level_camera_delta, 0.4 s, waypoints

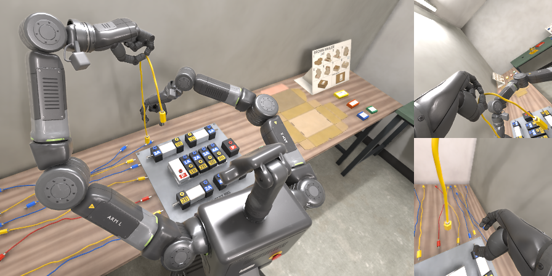R -142 724 683, -7 95 -30, -97 0 23, 45, tips 15 16 124, 24 77 125, 6 77 125, -10 40 66, -22 39 60. L -121 360 558, 46 82 34, -66 57 -49, 0, tips 17 -44 106, 18 -59 108, 6 -45 63, -10 -43 56, -22 -42 51. Base. Camera 1863, 7 76 64, 100 -10 0

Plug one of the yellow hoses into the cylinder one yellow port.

R500500500500500500501t500500500i500500500m500500500r500501500l501500500 L500500500t501493496i501507497m500500500r500500500l501501501 B500500500
